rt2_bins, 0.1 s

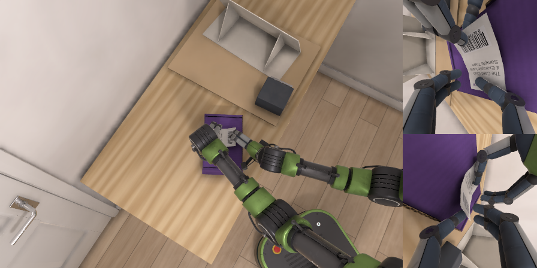R 633 169 913, 86 22 -45, 36 37 86, 12, tips 0 -15 146, 12 14 146, -12 14 146. L 690 231 902, 41 -56 -72, -43 58 -69, 24, tips 0 18 143, 12 -23 147, -12 -23 146. Base. Camera 323 486 2144, 29 -16 -94, -48 -88 0

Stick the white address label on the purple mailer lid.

0 128 128 128 128 128 128 231 128 128 128 128 128 128 128 128 128 128 128 128 128 128 128 182 128 129 129 128 128 128 128 128 128 128 128 128
